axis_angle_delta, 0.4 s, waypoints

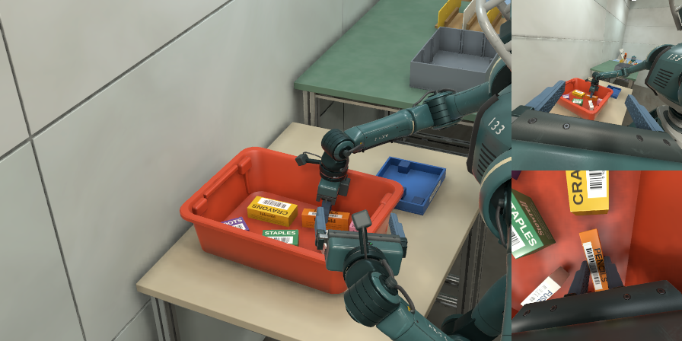R 500 -196 45, 16 1 -99, 1 -100 0, 27. L 329 323 434, 27 -96 -7, -95 -26 -16, 110. Base. Camera 153 1324 1193, 27 -79 -54, -96 -28 -7

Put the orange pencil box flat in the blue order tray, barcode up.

right position: 0.0 -2.8 12.0; rotation: -0.09 -0.05 -0.99 6.4; gripper: 1.4
left position: 0.0 0.0 0.0
base: 0.0 0.0 0.0
